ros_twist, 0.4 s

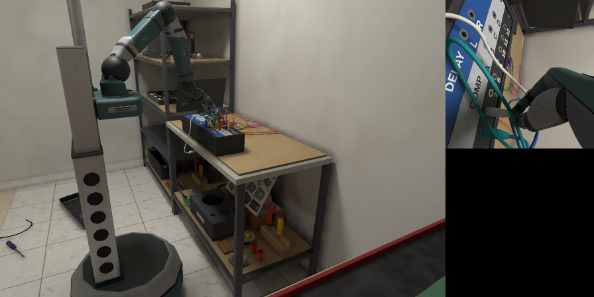R 576 150 947, 54 -31 -78, 56 82 6, 0, tips 10 42 124, 16 55 126, 7 44 69. Base. Camera -73 -1338 1339, 40 85 -35, 91 -42 0

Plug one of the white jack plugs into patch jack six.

twist: {linear: {x: -0.002, y: 0.000, z: 0.011}, angular: {x: 0.00, y: 0.00, z: 0.00}}
gripper: {position: 0.007}
thumb: {thumb_x: 0.000, thumb_y: -0.048, thumb_z: 0.005}
index: {index_x: -0.007, index_y: 0.052, index_z: 0.005}
middle: {middle_x: 0.000, middle_y: 0.000, middle_z: 0.010}
cmd_vel: {linear: {x: 0.000, y: 0.000}, angular: {z: 0.000}}
